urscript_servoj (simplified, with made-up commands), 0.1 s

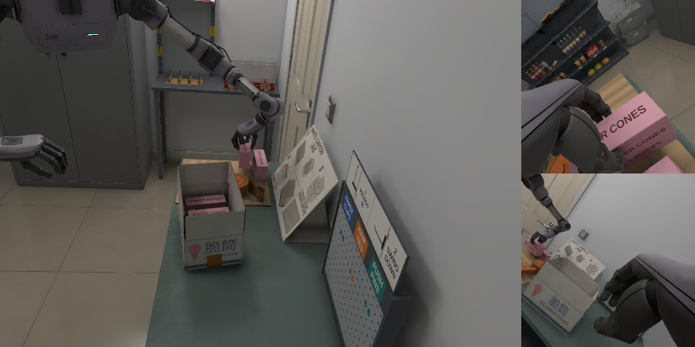R joints 33 14 90 81 -97 -57, 561 -153 1232, 5 49 -87, 10 86 50, 22, tips 15 28 125, 22 65 125, 5 66 125, -12 66 122, -32 67 109. L joints -5 53 64 81 -100 -141, 213 587 968, -2 -1 -100, 46 89 -2, 42, tips 15 -17 124, 23 -75 125, 5 -75 125, -11 -40 59, -27 -38 54. Torso joints 694. Base. Camera 1532 -180 1803, -71 46 -53, 50 86 8
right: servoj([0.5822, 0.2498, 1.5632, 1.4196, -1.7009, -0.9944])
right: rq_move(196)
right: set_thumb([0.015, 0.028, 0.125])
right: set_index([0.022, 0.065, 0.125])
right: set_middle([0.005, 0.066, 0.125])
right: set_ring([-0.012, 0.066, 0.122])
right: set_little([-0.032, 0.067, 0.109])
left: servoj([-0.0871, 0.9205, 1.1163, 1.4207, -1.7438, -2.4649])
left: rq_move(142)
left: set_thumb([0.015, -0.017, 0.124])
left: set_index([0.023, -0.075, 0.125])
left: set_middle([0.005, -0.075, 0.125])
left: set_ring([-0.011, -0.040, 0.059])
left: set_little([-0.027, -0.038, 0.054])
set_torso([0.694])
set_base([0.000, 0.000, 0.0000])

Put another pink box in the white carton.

right: servoj([0.5831, 0.2496, 1.5623, 1.4186, -1.7009, -0.9954])
right: rq_move(195)
right: set_thumb([0.015, 0.029, 0.125])
left: servoj([-0.2917, 1.1463, 1.3980, 1.6935, -1.6308, -2.2225])
left: rq_move(181)
left: set_thumb([0.016, -0.025, 0.123])
left: set_index([0.023, -0.072, 0.125])
left: set_middle([0.005, -0.071, 0.124])
left: set_ring([-0.011, -0.041, 0.059])
left: set_little([-0.027, -0.038, 0.053])
set_base([0.000, 0.000, 0.0002])
